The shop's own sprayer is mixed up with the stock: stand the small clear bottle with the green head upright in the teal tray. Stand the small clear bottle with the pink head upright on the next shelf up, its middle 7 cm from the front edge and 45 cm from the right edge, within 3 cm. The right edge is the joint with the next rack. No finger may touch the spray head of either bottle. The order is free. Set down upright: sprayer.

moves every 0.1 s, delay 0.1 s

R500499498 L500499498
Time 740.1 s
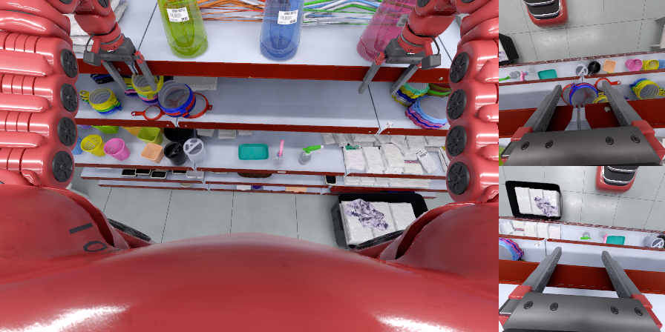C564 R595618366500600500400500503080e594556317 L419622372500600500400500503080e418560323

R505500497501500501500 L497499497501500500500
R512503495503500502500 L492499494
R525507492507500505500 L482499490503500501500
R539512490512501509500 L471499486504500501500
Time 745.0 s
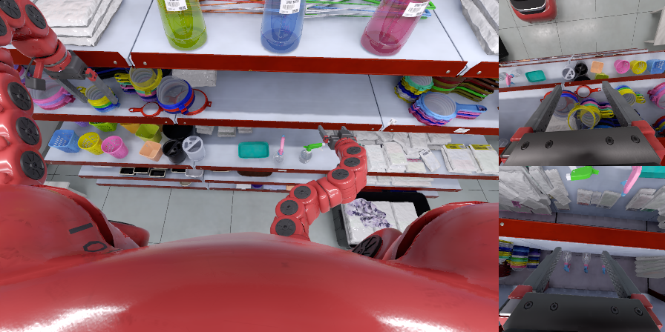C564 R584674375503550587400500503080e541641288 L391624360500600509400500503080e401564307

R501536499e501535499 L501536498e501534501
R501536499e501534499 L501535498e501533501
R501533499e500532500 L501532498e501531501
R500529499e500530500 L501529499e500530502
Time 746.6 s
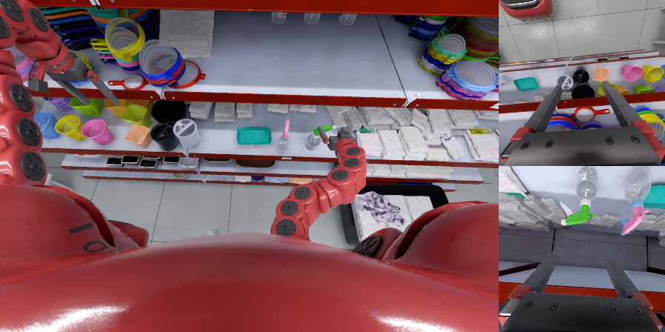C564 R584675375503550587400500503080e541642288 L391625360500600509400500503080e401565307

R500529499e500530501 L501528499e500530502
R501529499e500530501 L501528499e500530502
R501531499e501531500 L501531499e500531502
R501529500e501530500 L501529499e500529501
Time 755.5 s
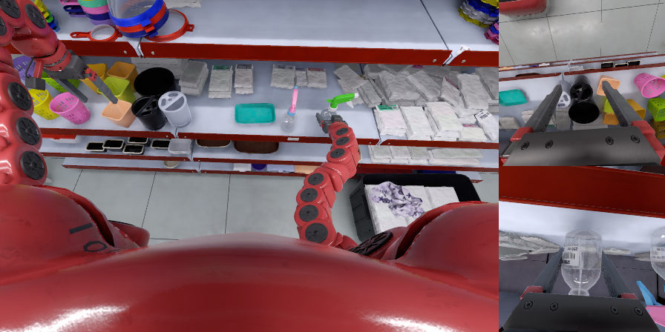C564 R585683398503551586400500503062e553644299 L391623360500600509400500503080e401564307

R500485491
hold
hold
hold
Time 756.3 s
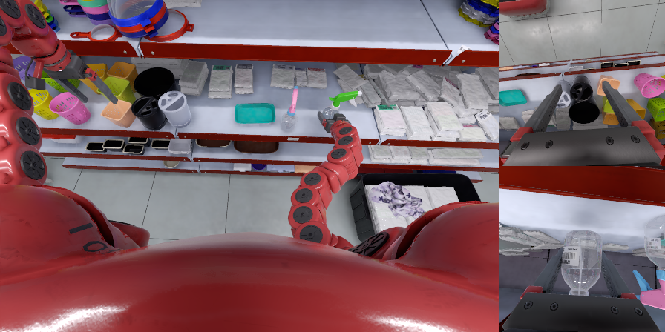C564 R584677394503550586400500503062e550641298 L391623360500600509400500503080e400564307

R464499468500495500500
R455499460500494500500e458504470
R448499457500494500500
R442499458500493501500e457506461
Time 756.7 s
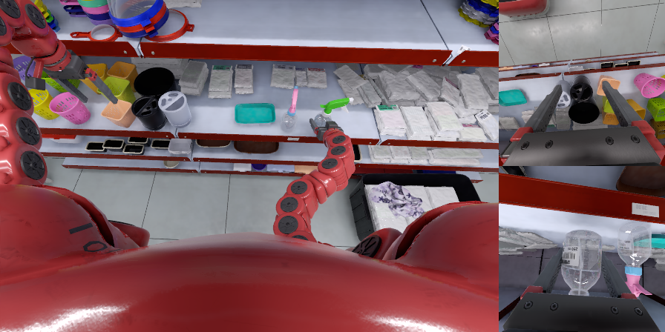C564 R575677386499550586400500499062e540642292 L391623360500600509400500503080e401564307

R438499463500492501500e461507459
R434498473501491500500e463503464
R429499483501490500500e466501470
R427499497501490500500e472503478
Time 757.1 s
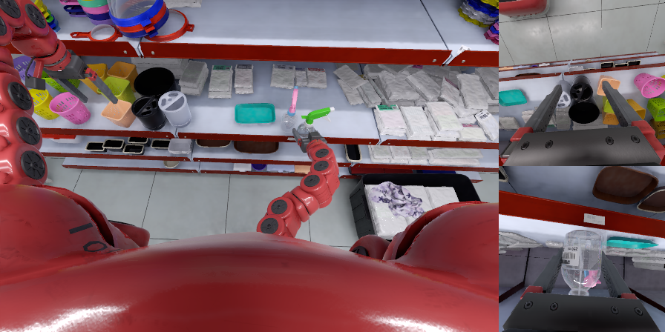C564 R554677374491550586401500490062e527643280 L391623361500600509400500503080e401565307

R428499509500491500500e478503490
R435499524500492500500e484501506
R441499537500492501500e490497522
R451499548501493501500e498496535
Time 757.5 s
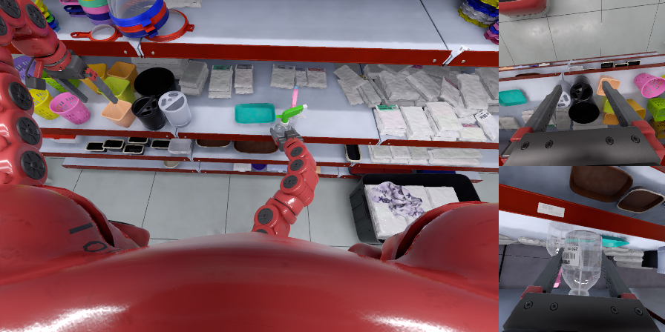C564 R534677376484551585402500481062e519644275 L391623361500600509400500503080e401565307

R458500555501494501500
R463498559501494500500
R465499560500495500500
R468501559500495500500
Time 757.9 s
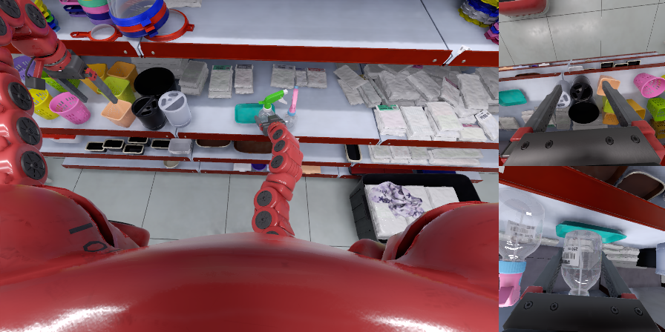C564 R516677395477550584404500473062e519642287 L391623360500600509400500503080e401565307

R470507553500495500500
R481517537
R492525520
R499526507
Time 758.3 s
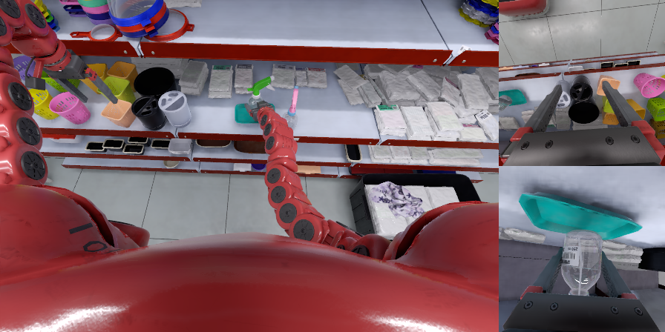C565 R507679410474550583405500469062e527640304 L391623360500600509400500503080e401565307

R503521501
R503512499
R502507498
hold
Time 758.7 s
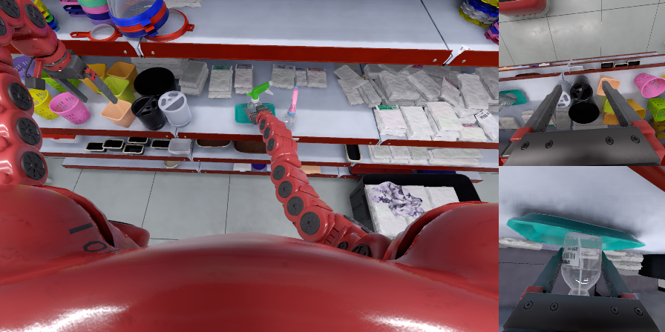C564 R506687412473550582405500469062e532642307 L391623360500600509400500503080e401565307

hold
hold
R502500500500500500518
hold
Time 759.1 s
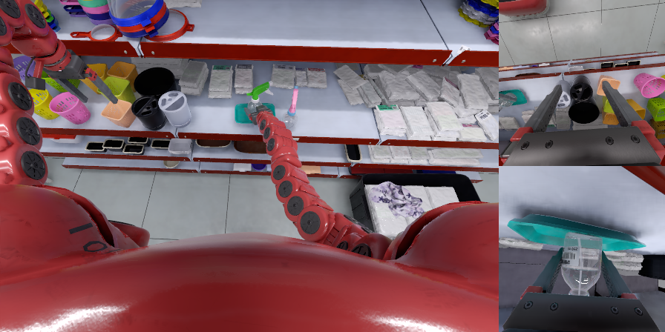C564 R506687412473550582405500469062e532642308 L391623360500600509400500503080e401565307

hold
hold
R502498498
R503494492
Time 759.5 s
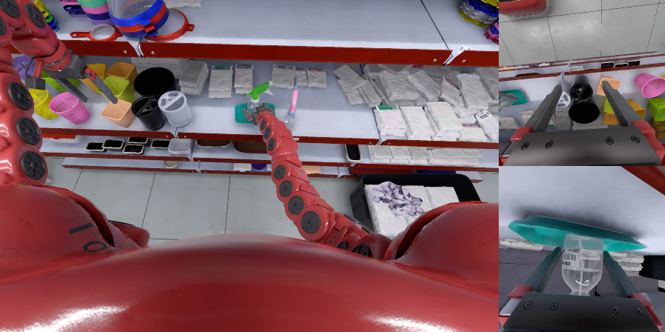C564 R507688412473550582405500469080e532642308 L391623360500600509400500503080e401565307

R505489485
R508482473
R510477462
R516471453
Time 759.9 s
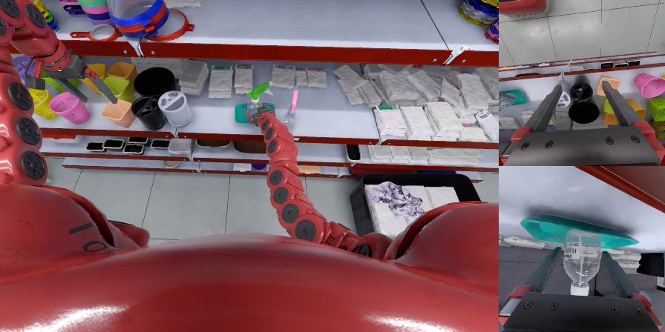C564 R508684407473550582405500469080e528642303 L391623360500600509400500503080e401565307

R521469447500502500500
R531474446500506500500e475496454
R541482447500512500500e482503454
R549490454500518500500e488507457
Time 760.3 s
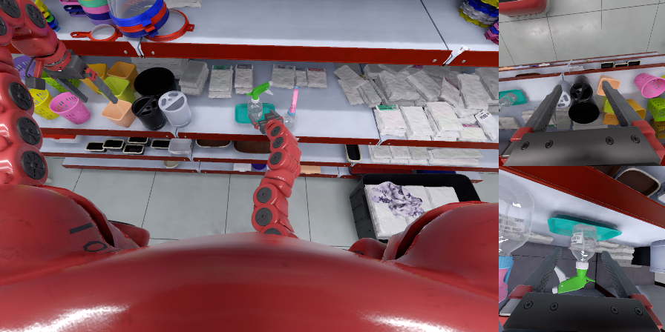C564 R516675392475550583404500471080e518640289 L391623360500600509400500503080e401565307

R554495461500522500500e490505463
R556499467500524500500e493505469
R555501470500524500500e492500475
R545502476500520500500e494500481
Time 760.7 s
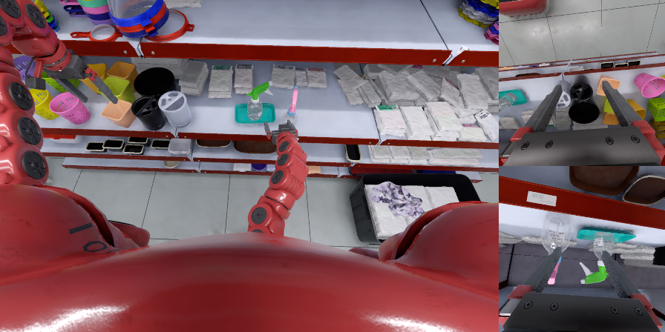C564 R530674381491550586400500490080e515642276 L391623361500600509400500503080e401565307

R536501481500516499500e497502486
R524501487500511499500e499504491
R512500493
hold
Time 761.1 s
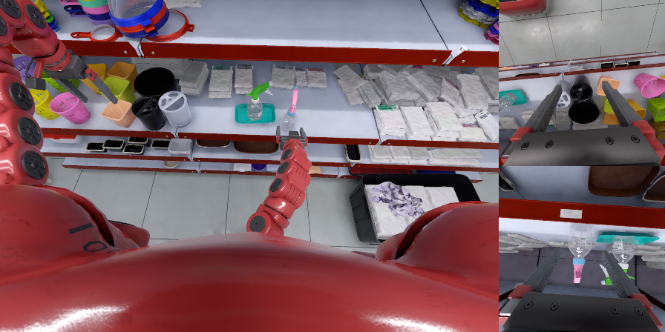C564 R543675374509550586401500510080e514643271 L391623361500600509400500503080e401565307

hold
hold
R501503506
R503508515
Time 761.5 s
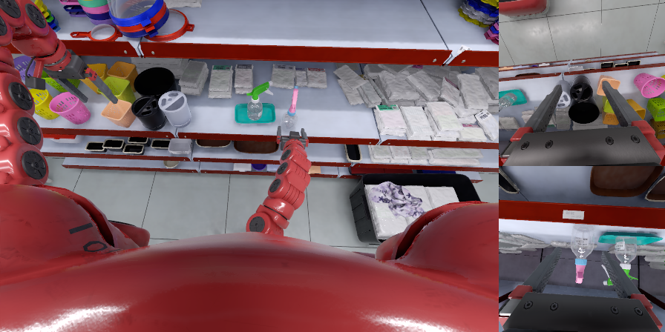C564 R544674374510550586401500512080e514643270 L391623361500600509400500503080e401565307

R504516529
R506522540
R507527547
R509527548
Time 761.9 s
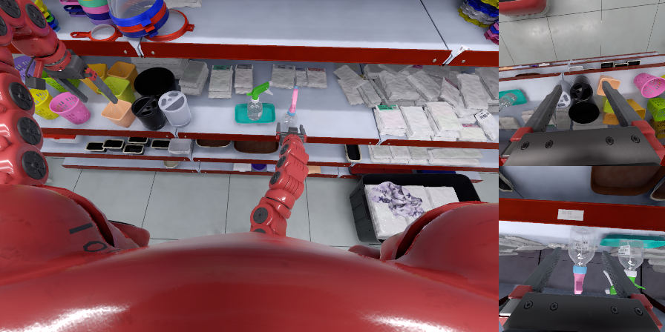C564 R545680383511550586401501512080e517645277 L391623361500600509400500503080e401565307

R509523540
R507517529
R505509517501500501500
hold
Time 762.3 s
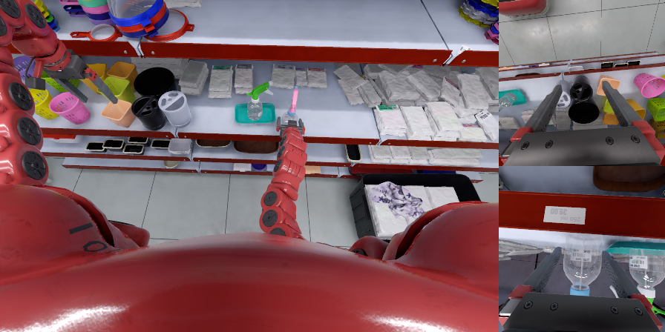C564 R546687395511550586401501512080e524648288 L391623360500600509400500503080e401565307

hold
R501499500500500500478
hold
hold
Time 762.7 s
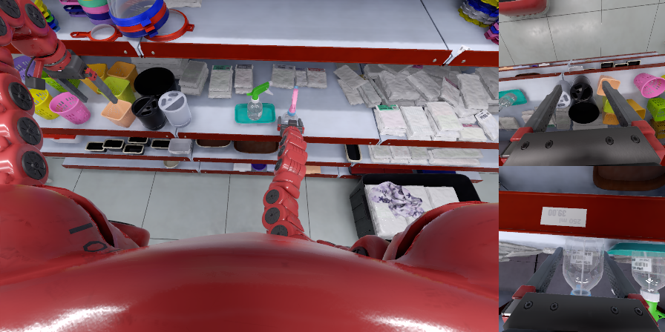C564 R547688397510550586401500512067e526649290 L391623360500600509400500503080e401565307

hold
R500498499
R500493500500500500497
R500486499
R500477496
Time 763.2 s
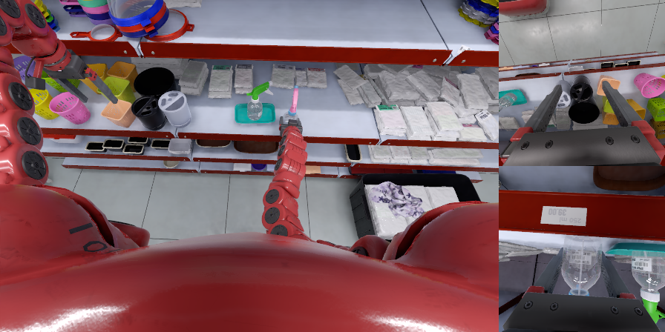C564 R547688397511550586401500512060e526648290 L391623360500600509400500503080e401565307

R500470493
R500470491
R499476490
R500485492
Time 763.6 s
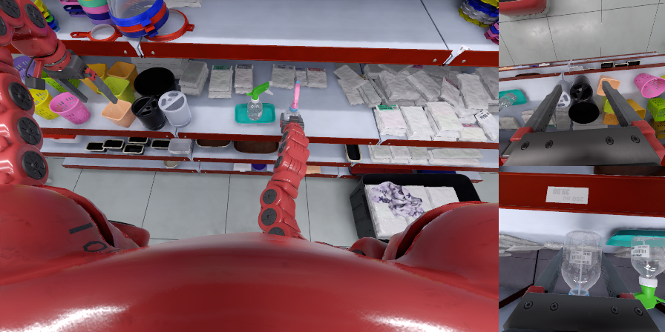C564 R546680395510550586401500512060e523645289 L391623360500600509400500503080e401565307

hold
hold
hold
hold
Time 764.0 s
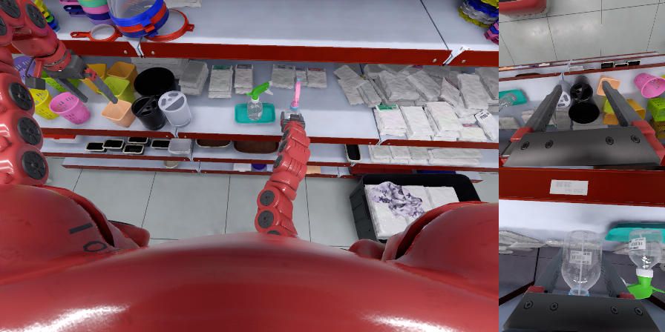C564 R546677394511550586401500512060e521643288 L391623360500600509400500503080e401565307

R500494493500502500500
R500488485500504500500
R499478473500508500500e477488480
R498468462501511500500e471486472
R497460454500513500500e468484465
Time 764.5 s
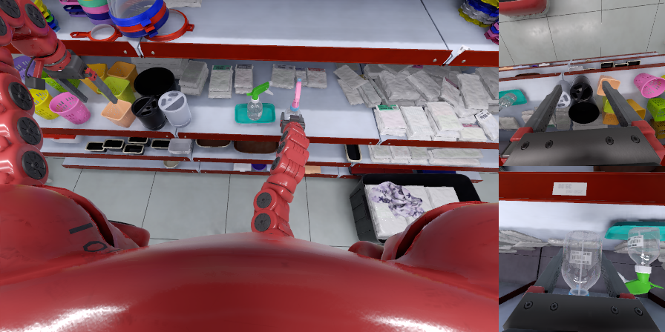C564 R546674390513550586401500515060e518641285 L391623360500600509400500503080e401565307

R497453451501515500500e468482464
R497445456501515500500e471479471
R496439463501513500500e473475480
R496432475501510500500
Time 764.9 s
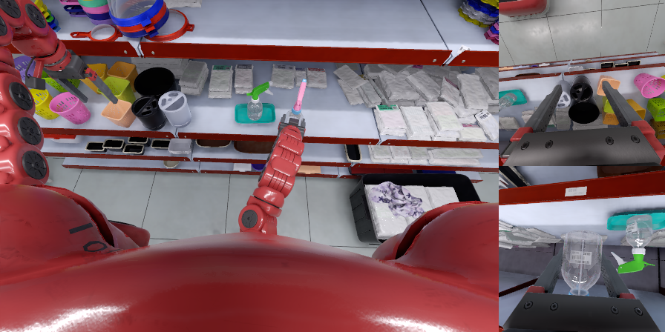C564 R545661376525550583404500529060e508636274 L391623361500600509400500503080e401565307

R494430484
R494427493
R494425498
R493424502e484460534
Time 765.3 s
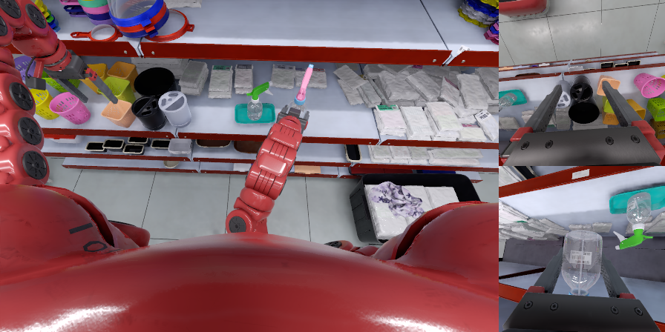C564 R543640369531550581407500536060e502627274 L391623361500600509400500503080e401565307

R494425503e485456537
R495424503e485452539
R495425503e488450538 Le499500501
R495426503e486443533
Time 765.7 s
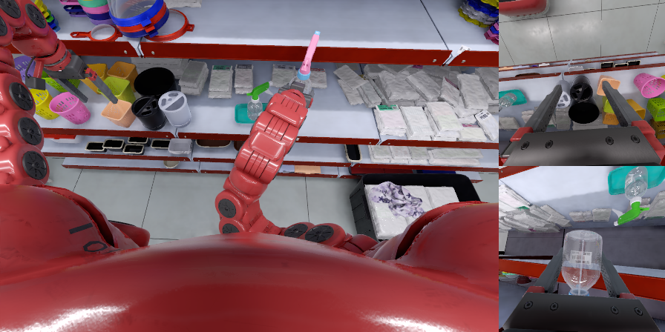C564 R541616370532550581407500537060e497614284 L391623360500600509400500503080e401565307

R495427506e487437530 Le499498501
R496431516e493437527 Le499497501
R496438528500498500500e504443528 Le500496500
R497455544501497500500
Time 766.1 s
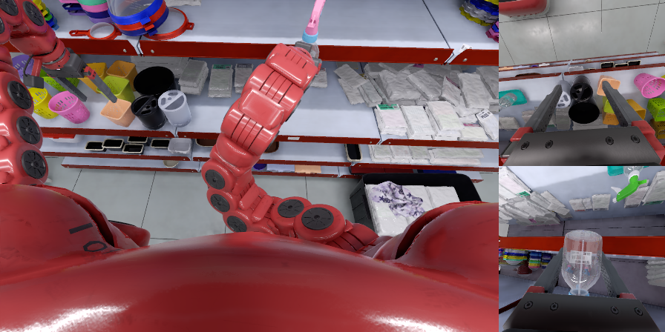C565 R539595372532550581407500537060e492594295 L391622360500600509400500503080e401564307

R497472557501496500500
R497489566501495500500
R498501570501495500500
R498510569501494501500
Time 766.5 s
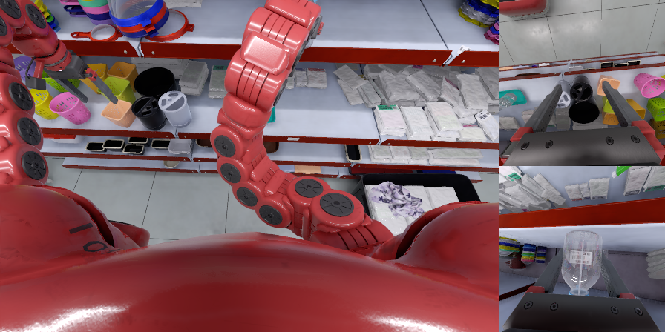C564 R537582389531550581406501535060e499586307 L391623360500600509400500503080e401565307

R498516563501494501500
R498525545501495502500
R499532525
R498531510
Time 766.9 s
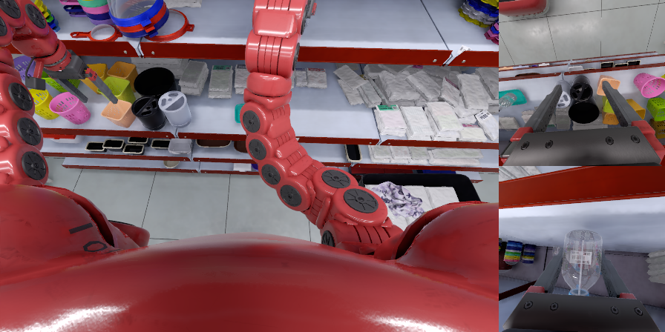C565 R536586409527550582405501531060e512588320 L391623360500600509400500503080e401565307

R499524503
R500515500
hold
hold
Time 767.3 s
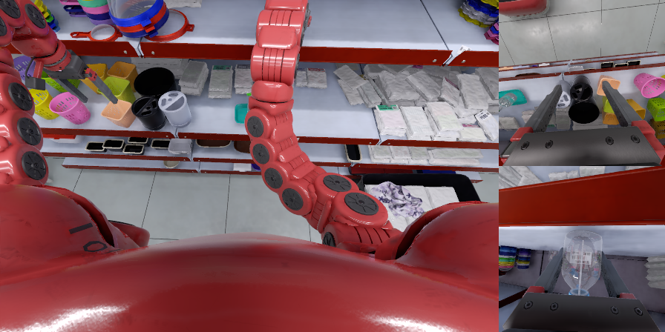C564 R536594412525550583404500529060e514594319 L391623360500600509400500503080e401565307

hold
hold
R500499499500500500520
hold
hold
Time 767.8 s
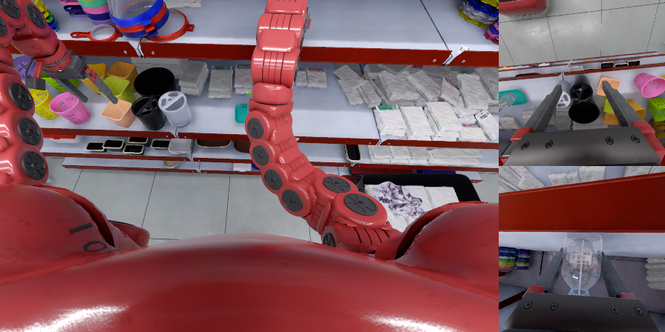C564 R536595412525550583404500529060e514595319 L391623360500600509400500503080e401565307

R501499499
hold
hold
R500497496
R499494492
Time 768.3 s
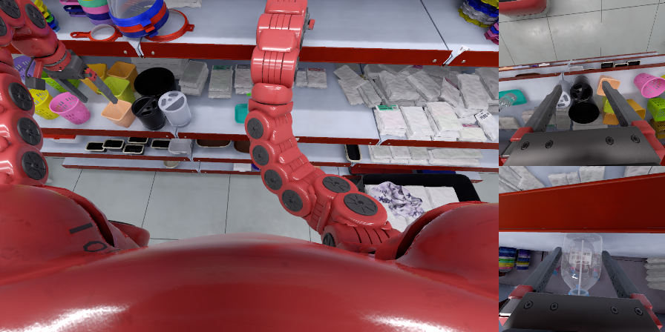C564 R536595412525550583404500529080e514595319 L391623360500600509400500503080e401565307

R496489483
R493483474
R489478464
R487473456e468481473
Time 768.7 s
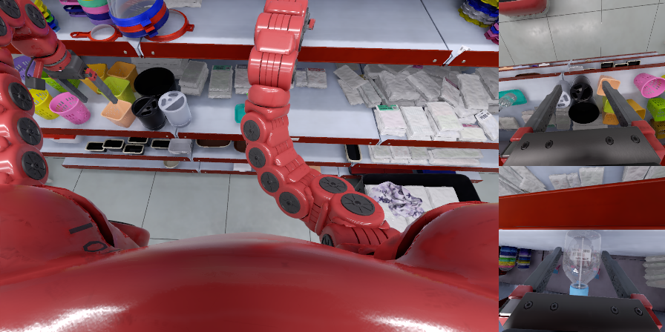C564 R535593408525550583404500529080e510594317 L391623360500600509400500503080e401565307

R486472453
R488471453
R489476460
R492482469
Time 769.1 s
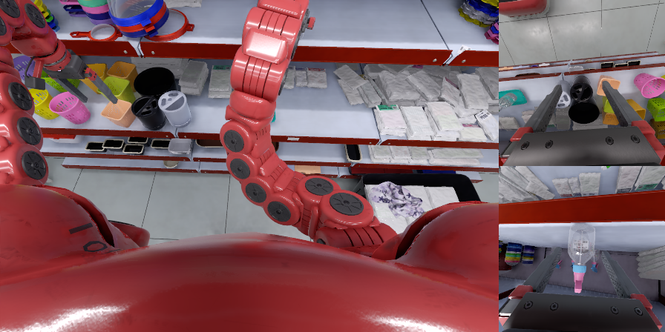C564 R530584394524549584404500528080e500587308 L391623360500600509400500503080e401565307

R495488479
R498493488
hold
hold
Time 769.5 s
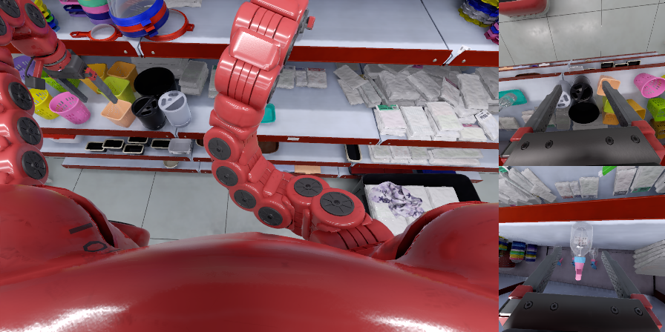C564 R528580386525550583404500529080e495583303 L391623360500600509400500503080e401565307

hold
hold
hold
R501498498
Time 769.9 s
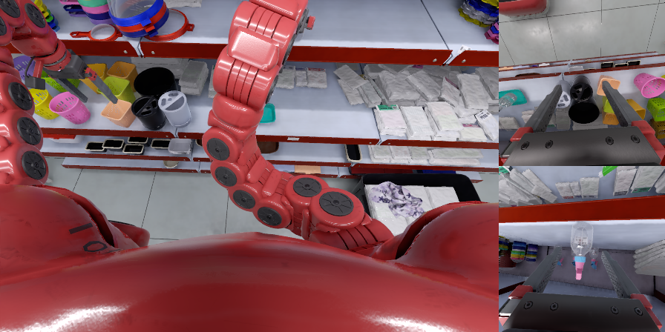C564 R528579386525550583404500529080e495583303 L391623360500600509400500503080e401565307

hold
hold
hold
hold
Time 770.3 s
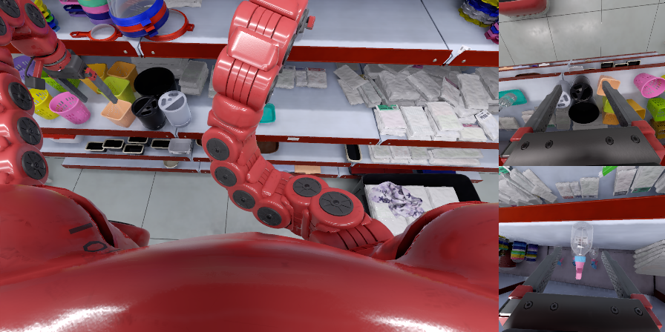C564 R528579386525550583404500529080e494583302 L391623360500600509400500503080e401565307

done
